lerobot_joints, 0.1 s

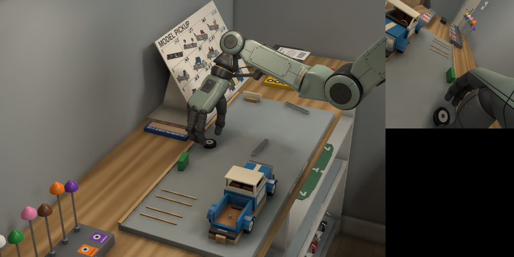R joints -1 31 72 36 -94 -74, 662 132 56, 0 0 -100, 17 98 0, 50, tips 20 22 149, 31 91 150, 8 91 150, -13 49 80. Torso joints 683. Camera -189 1365 937, 51 -70 -50, -81 -59 -2
{"j1.pos": -0.8, "j2.pos": 30.6, "j3.pos": 72.3, "j4.pos": 36.3, "j5.pos": -94.0, "j6.pos": -73.7, "grip.pos": 43, "thumb_x.pos": 19.7, "thumb_y.pos": 21.7, "thumb_z.pos": 148.7, "index_x.pos": 30.8, "index_y.pos": 91.0, "index_z.pos": 149.9, "middle_x.pos": 8.1, "middle_y.pos": 90.5, "middle_z.pos": 149.8, "ring_x.pos": -13.5, "ring_y.pos": 48.8, "ring_z.pos": 80.1, "t1.pos": 683.0}

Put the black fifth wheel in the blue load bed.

{"j1.pos": -0.8, "j2.pos": 30.3, "j3.pos": 70.0, "j4.pos": 36.3, "j5.pos": -91.9, "j6.pos": -75.3, "grip.pos": 44, "thumb_x.pos": 19.9, "thumb_y.pos": 21.3, "thumb_z.pos": 148.8, "index_x.pos": 30.9, "index_y.pos": 90.7, "index_z.pos": 150.0, "middle_x.pos": 8.1, "middle_y.pos": 90.7, "middle_z.pos": 149.8, "ring_x.pos": -13.5, "ring_y.pos": 48.8, "ring_z.pos": 80.3, "t1.pos": 683.0}
